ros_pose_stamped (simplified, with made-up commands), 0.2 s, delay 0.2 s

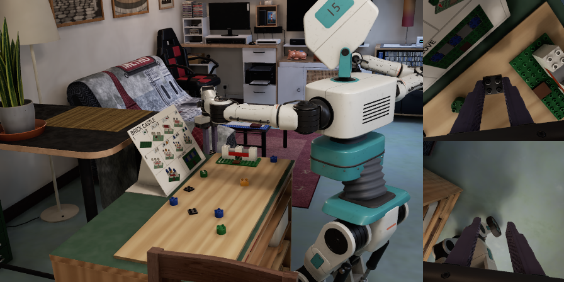R 280 -370 194, 0 0 -100, -63 -78 0, 44. L 594 217 92, -1 0 -100, -3 -100 0, 31. Base. Camera -897 1406 803, 74 -59 -33, -64 -77 -4
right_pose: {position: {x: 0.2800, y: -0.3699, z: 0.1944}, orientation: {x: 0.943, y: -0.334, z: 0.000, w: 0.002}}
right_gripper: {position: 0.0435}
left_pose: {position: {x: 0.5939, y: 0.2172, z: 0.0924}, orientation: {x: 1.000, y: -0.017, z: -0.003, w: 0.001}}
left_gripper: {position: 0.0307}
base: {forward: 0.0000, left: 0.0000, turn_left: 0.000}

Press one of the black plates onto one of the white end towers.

right_pose: {position: {x: 0.2804, y: -0.3700, z: 0.1941}, orientation: {x: 0.943, y: -0.334, z: 0.000, w: 0.001}}
left_pose: {position: {x: 0.6125, y: 0.1305, z: 0.1057}, orientation: {x: 0.978, y: 0.210, z: 0.000, w: 0.000}}
left_gripper: {position: 0.0010}
